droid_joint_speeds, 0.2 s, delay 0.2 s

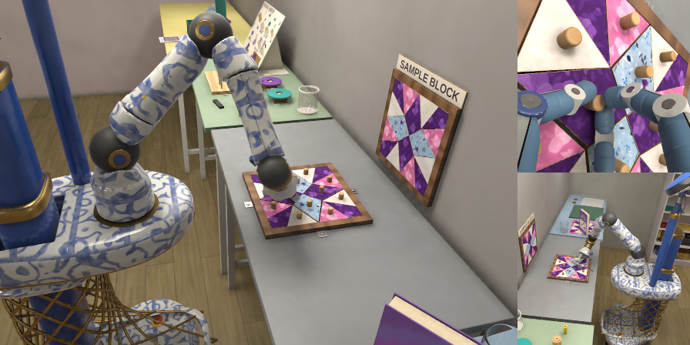R joints -12 40 -45 124 85 74 -91, 481 -3 38, 34 64 -69, 93 -13 34, 11, tips 0 -16 147, 7 4 143, -14 9 147. Torso joints 499. Base. Camera 166 -861 685, 23 81 -55, 97 -26 2

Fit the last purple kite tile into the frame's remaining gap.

[-0.15, -0.28, -0.28, -0.03, -0.20, 0.03, 0.35, 0.83, 0.000, -0.020, 0.001, 0.027, 0.014, 0.015, -0.015, 0.009, 0.001, -0.005, 0.000, 0.000, 0.00]
